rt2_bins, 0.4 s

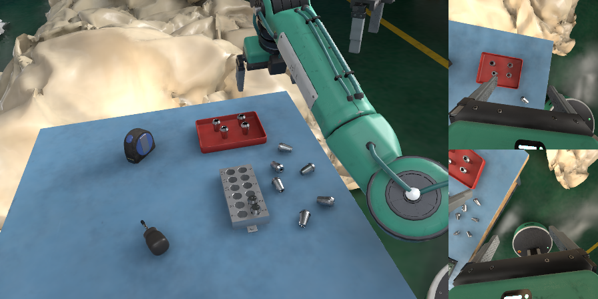R 602 27 220, 0 0 -100, 0 -100 0, 110. L 748 190 154, 30 -29 -91, -71 -71 -1, 110. Camera 388 816 545, 49 -61 -62, -82 -57 -7

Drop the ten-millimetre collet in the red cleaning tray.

0 128 128 128 128 128 128 0 127 128 128 128 128 128 0
